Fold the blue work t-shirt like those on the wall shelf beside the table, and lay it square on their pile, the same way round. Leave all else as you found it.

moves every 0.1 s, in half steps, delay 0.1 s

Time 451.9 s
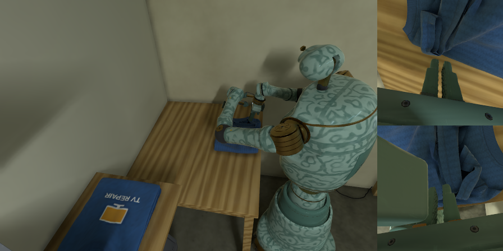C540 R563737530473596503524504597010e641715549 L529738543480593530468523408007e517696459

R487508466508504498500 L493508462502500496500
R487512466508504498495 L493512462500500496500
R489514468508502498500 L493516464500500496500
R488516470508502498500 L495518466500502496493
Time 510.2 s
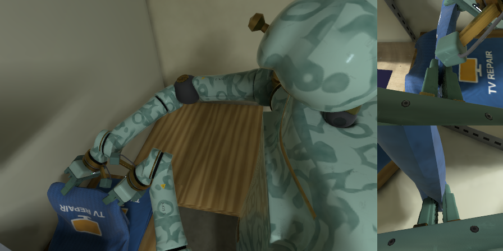C540 R382646359423556468481433429008e485600413 L419648349419559497524537590008e480640285

Re498516508 Le500532514
Re498516506 L502498500e500530512
Re498514504 Le500524510
R500500500e498510502 L502500500e500520508
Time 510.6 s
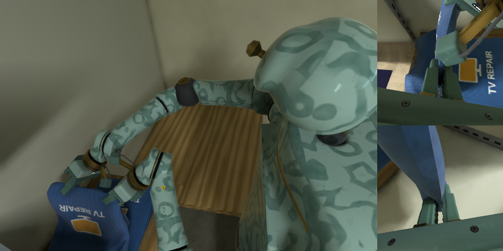C540 R382646359423556468481433429008e485604415 L419648349419559497524537590008e480647288

R500500500e498508502 Le500514506
Re500508502
hold
hold
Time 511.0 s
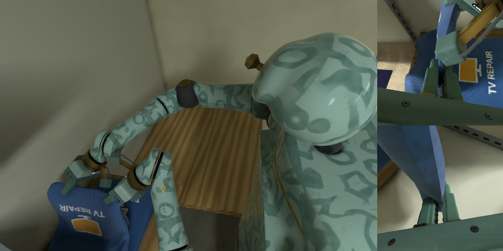C540 R382646359423556468481433429008e485606416 L419648349419559497524537590008e480650290

hold
hold
R500500498 L502500496
R500500494500498500500 L502500494 B500500498
R500500490 L500500492 B501500496
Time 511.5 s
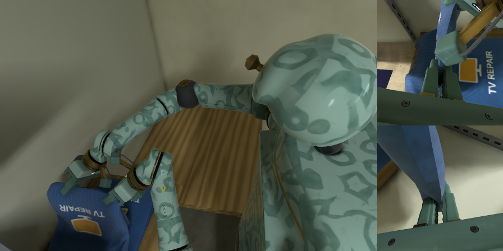C540 R382646359423556468481433429008e485606416 L419648349419559497524537590008e480650289

R500500486500498500500 L500500490500498500500 B501500494
R500500480500496500500 L502500486500496500500 B502501492
R500500476 L502498482500494500500 B502501490
R498498472500496500500 L500498478 B503501488
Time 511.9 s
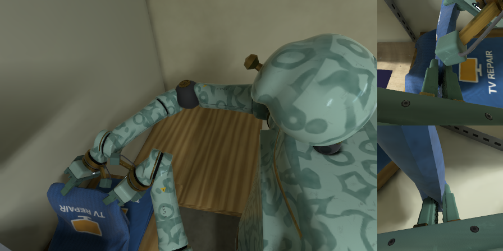C540 R382647359424556468481432429008e485606415 L419648349419559497524537590008e479651290

R498498470500494500500 L500498476500494502500 B503500486
R499498466500494500500 L502500474500494502500 B503500484
R499500464500494500500 L502500472500492500500 B503501483
R499498458500492500500 L503498468500492500500 B504501482
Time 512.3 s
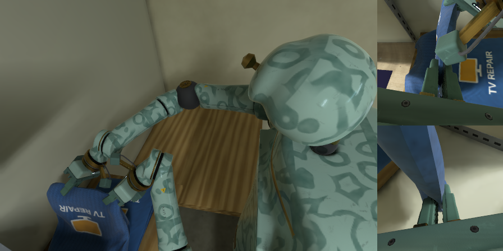C540 R382647359424556468480432429008e486606414 L419648349419558498524537590008e478654291

R499498454500492500500 L501498464500492500500 B504501480
R497500452502492502500 L499500462500492500500 B504501479
R499500452500492502500 L501500464500490500500 B504501478
R501498448500490500500 L503498462500490500500e506512486 B505501477
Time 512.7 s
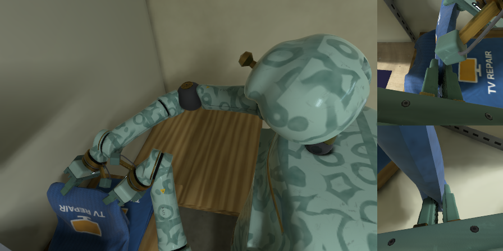C540 R382647359423556468481433429008e487606412 L419648349419559498524537590008e477656293

R499498448500490500500 L503498460500490500500 B505501477
R497500448500490500500 L501500458500490500500 B505501476
R497500444500490500500 L501500456500490500500 B505501475
R499498446500490500500 L503498458500490502500 B505502475
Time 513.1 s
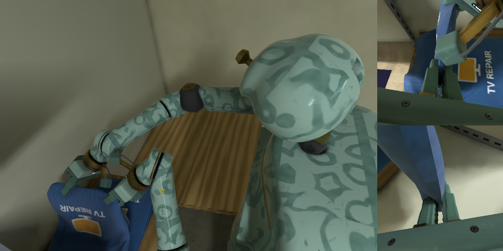C540 R382647359424556468481433429008e489607410 L419648349419559498525537590008e475659294

R499498446500492500500 L503498458498490502500 B505502475
R499498444500492500500 L501498458500490500500 B505501476
R497498444500490502500 L501500458500490500500 B505501476
R497500448500490502500 L501500460500490500500 B505501476
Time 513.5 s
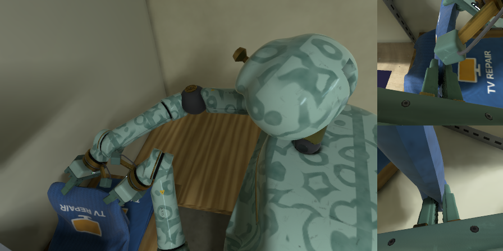C540 R383647359423556468480433429008e490607408 L419648349419558498525537590008e474661296

R499500450500490500500 L503498460498490500500e508508486 B505501477
R499498450500492500500 L503498462500490500500 B505501478
R499498452500492500500 L501500462500490500500 B504501478
R499500456500492500500 L501500464500492500500 B504501479
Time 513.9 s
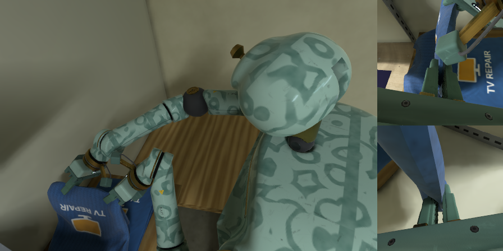C540 R382647360423556468480432429008e491608405 L419648350419559498525537590008e473664298

R499498458500492500500 L503498468500492500500 B504501481
R499498462500494500500 L502498472500492502500 B504501483
R499498464500494500500 L500500472500492502500 B503501484
R499498468500494500500 L500500474498494500500 B503501485
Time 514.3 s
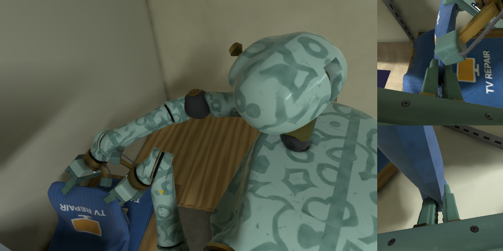C540 R383647360423556468480432429008e492608403 L419648350419558498525537590008e472665299

R498498472502496502500 L502498478498496500500 B503501487
R498500476502496502500 L502498482500496500500 B502500489
R500500480500496500500 L500500484500496500500 B502500491
R500498484 L500498488500496500500 B501500493
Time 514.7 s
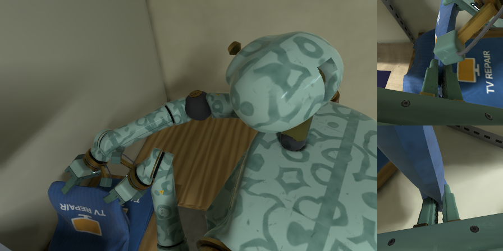C540 R382647360423556469480433429008e493609402 L419648350419558498525537589008e472666301

R500498488500498500500 L502498492 B501500495
L502498494
hold
hold
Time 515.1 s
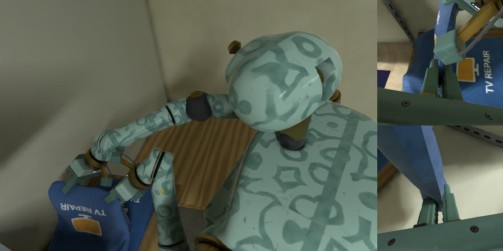C540 R383647360423556469480433429008e493609401 L420648350419559498525537589008e472667301

hold
R502500500 L502500500
R504508508502500500500 L504508508
R506516514504500500500 L506516516502500500500
R506522520506500498500 L508520520e514502502
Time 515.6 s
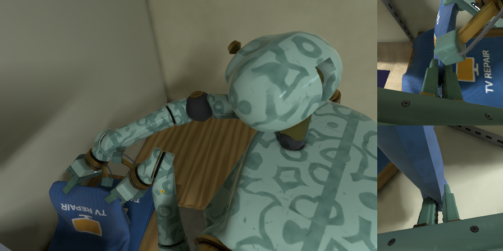C540 R383648361423556469480433428008e493609402 L420649351419558498525537590008e472667301

R506522522506500498500 L508522522502500500500
R508524524506500498500 L508524522504500498500
R508524524506500498500 L508524522
R508526522508500498500 L510526524
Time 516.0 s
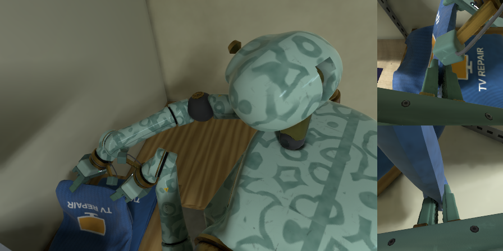C540 R384653366424558471479437426008e495611403 L421654356419559499525535590008e474667301

R508528524508500498500 L510526526504500500500
R508528526508500498500 L510526526
R508526526506500498500 L508526526504500500500
R510526526506500498500 L508528526
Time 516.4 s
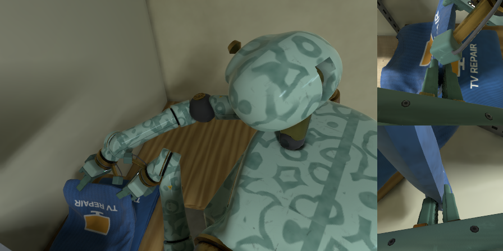C540 R386659371425561474479441422008e496613405 L423660361419559500525533591008e475667302

R510528526508500498500 L510528526502500498500
R508530526508498498500 L510528528504500498500
R508528528508498498500 L508526528
R508528528508500498500 L508528526504500500500e492496506
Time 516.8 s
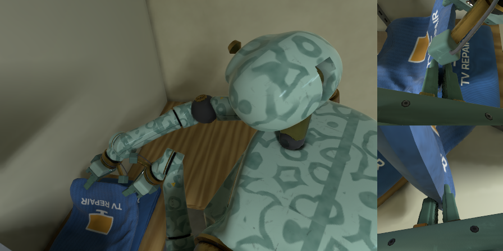C540 R388666378426563477479446419008e498616407 L424667368420560501525531592008e475667303

R510528528508502498500 L510528528504500498500
R510528526508500498500 L510528526504500498500
R508528526508500498500 L510526528
R508528528508500498500 L510526528504500500500
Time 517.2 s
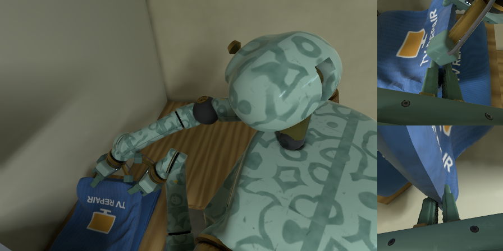C540 R389671383427565481478450416008e499618408 L426672373420560502524529593008e474666305

R508528528510500498500 L508526526e488494508
R508526526508500496500 L508526526504502498500e486492508
R508526526508500496500 L506526524504502498500
R508524524508500498500 L508524526504500498500
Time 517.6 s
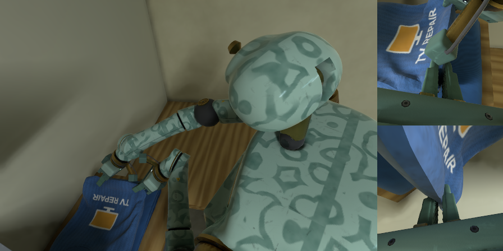C540 R391677389428568484477455414008e499620408 L427678379421561504525526593008e473664307

R510524524508500498500 L508524524504500500500
R508524524506500498500 L510524524
R506524524506500498500 L508522522504500498500
R506522520506500500500 L506520520504500498500
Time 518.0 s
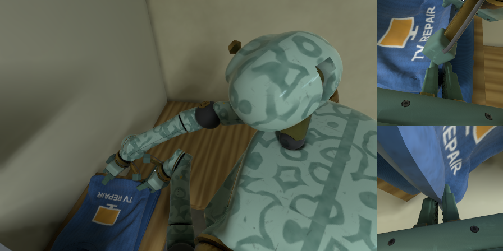C540 R392682394429569487476459412008e500623407 L429684384421561505525525594008e473663310

R506518518506500500500 L506518518
R506512512 L506512512
hold
R500500502502502498500
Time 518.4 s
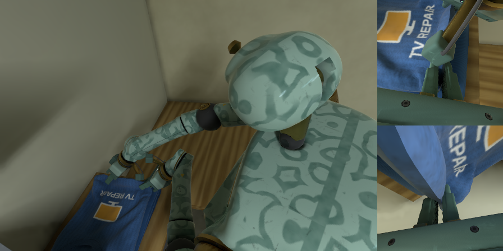C540 R393686397429570489476462411008e501625407 L430687387421561506525523594008e473662312

R500498500
R500498498502500500500 L500498498502500500500
hold
hold
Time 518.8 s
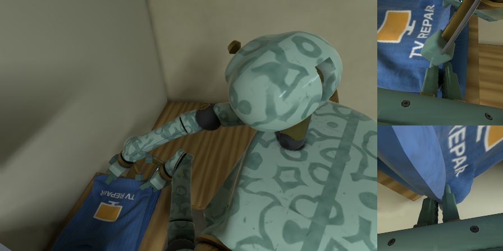C540 R393686397429570490476463410008e501624407 L430687387421561506525523594008e473662312

hold
hold
R500498500500500500500 L502500502
hold
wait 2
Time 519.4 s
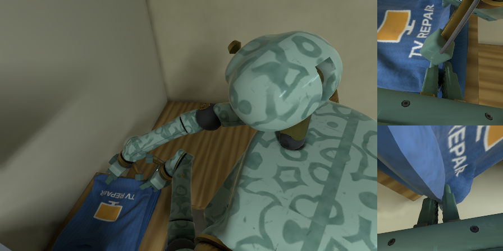C540 R393686397429570490476463410008e501624407 L430687387421561506525523594008e473662312

hold
hold
hold
hold
L500500500
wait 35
R502502504 L502500502
R502506506 L502500506
R502508508 L502500508
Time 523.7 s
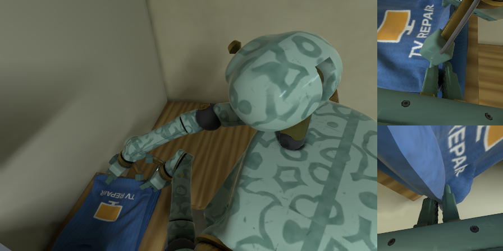C540 R393686398429570490476463410008e501625407 L430687388421561506525523594008e473661313

R500500500500500500510 L500500500500500500510
R500496498500500500504 L500498496500500500504
hold
hold
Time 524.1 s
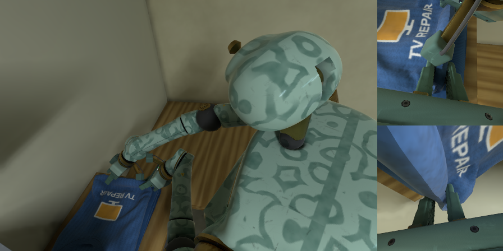C540 R393686398429570490476462411013e501625407 L430687388421561506525523594014e473661313

hold
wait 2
R502498500500500500523 L500500498500500500524
R502498502
R502500504
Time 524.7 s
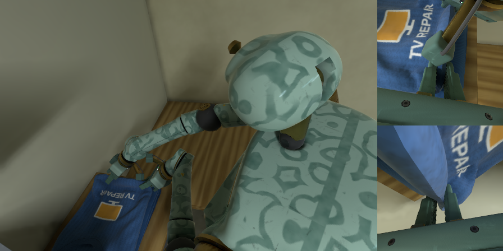C540 R393686398429570490476462411015e501625407 L430687388421561506525523594020e473661313

R502500504
R502500504
R502498504 L502498500
R504498508 L502498504500502500500
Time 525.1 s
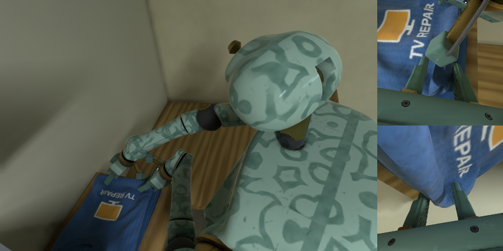C540 R393686399429570490476463410036e501625407 L430687388421561506525523594036e473661313

R504498512 L502500508500506500500
R504500514 L502500510500508500500
R504500514 L502498510500508500500
R506498514 L502498512500508500500
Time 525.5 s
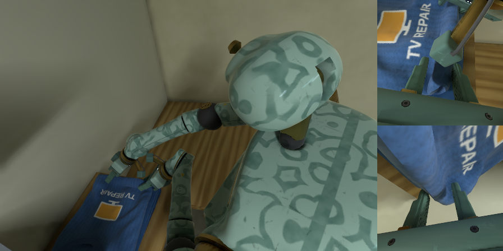C540 R394686401429570490476463411036e502625408 L430687389421561509528523593036e473661313

R506498514 L504498512500508500500
R506498514 L504498512500508500500
R506500514 L504498512500508500500
R504498514 L504500512500508500500
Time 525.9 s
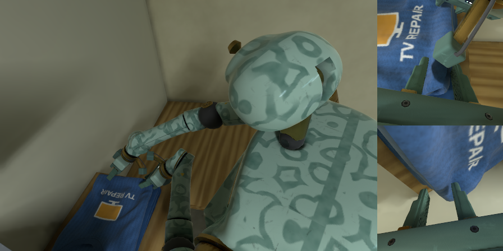C540 R395686405429570490476462411036e503625410 L431687392422561513534523591036e471661313

R504498514 L504500512500510500500
R506498514 L502498512500510500500
R506498514 L502498512500508500500
R504496512 L504498512500508500500
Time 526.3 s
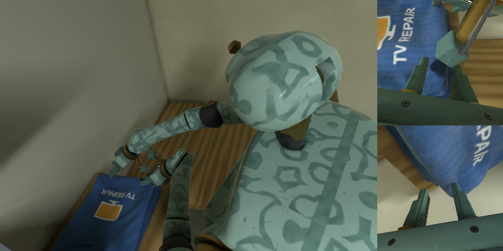C540 R396686408429570490476462411036e504625411 L431687395423561518540523589036e470660313

R502496508 L506498512500510500500
R502496504 L504498512500510500500
R502496502 L504498510500508500500
R502496502 L502498506
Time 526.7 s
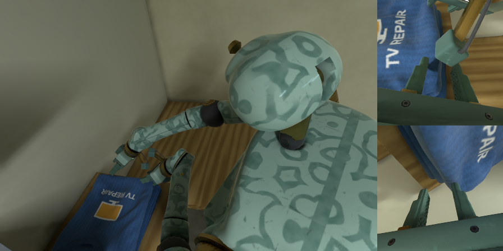C540 R396685410429570490476463411036e504625412 L432687398425561523545523586036e468660313

L502498502502502500500
hold
hold
hold
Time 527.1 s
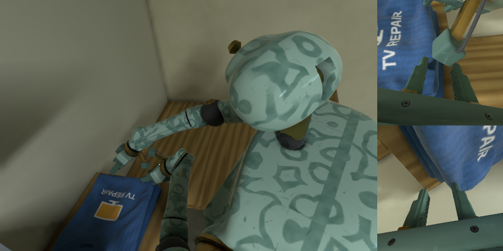C540 R397685410429570490476462411036e505625413 L432687398425561525547522585036e468659313

L500500500
R500496500 L500496500e494494502
R500486500e504500494 L500484500e496482502
R500470498e506494490 L500470498e498468500
R502456498e506482490 L502458498e502458500
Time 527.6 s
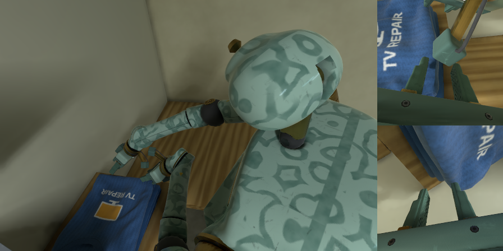C540 R396683410429570490476462411036e505625412 L432685399425561525547522585036e467656313

R502446498e506472492 L502446498e502454502
R502446498e506468494 L502446500e502454502
R500448500e504466494 L500448500e500454502
R500456500e502466492 L500456500e500456502
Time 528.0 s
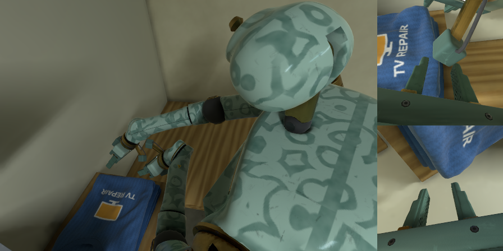C540 R397673410429570490476462411036e506620411 L432675398425561526547522585036e467649313

R500460500e500466492 L500460500e500458500
R500458500e500466492 L500458498e500458500
R502458500e500466492 L500456498e500458500
R502458500e500466492 L500458500e500456500
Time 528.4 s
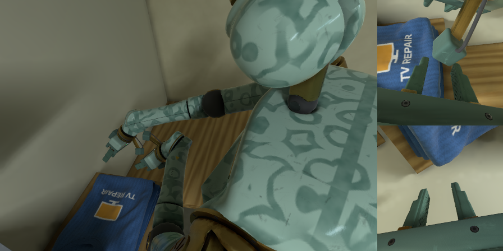C540 R396664410429570490476462411036e506612409 L432666398425561525547522585036e467640313

R500460498e500466490 L502460500e500456502
R500466498e498468488 L502466500e500458500
R500478498e498476486 L500478498e500468500
Re498492490
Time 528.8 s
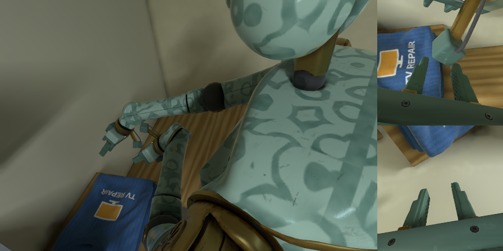C540 R396656410429570490476462411036e506605407 L432658399425561525547522585036e467631313

hold
R500500500
hold
hold
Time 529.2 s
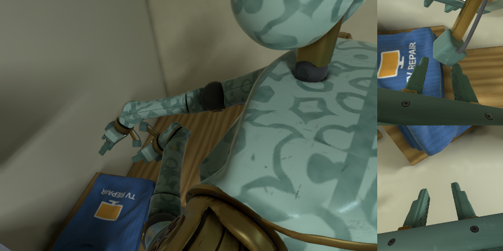C540 R396655410429570490476462411036e506604406 L432657398425561525547522585036e467629313

B498499500
B493496500
B485491500
B477485500
